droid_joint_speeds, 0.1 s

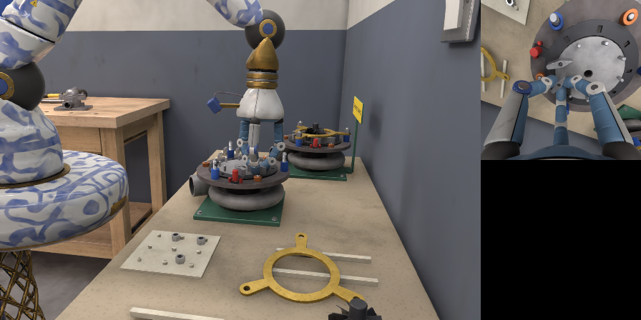R joints -25 28 -10 104 0 51 -69, 490 110 104, -2 -9 -100, 9 99 -9, 8, tips 0 -15 147, 9 6 146, -8 5 145. Torso joints 522. Base. Camera 580 -574 317, -17 94 -28, 98 18 1

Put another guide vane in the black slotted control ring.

[0.00, 0.00, 0.00, 0.00, 0.00, 0.00, 0.00, 1.00, 0.000, -0.015, 0.010, 0.004, 0.019, 0.005, -0.002, 0.011, 0.005, 0.000, 0.000, 0.000, 0.00]
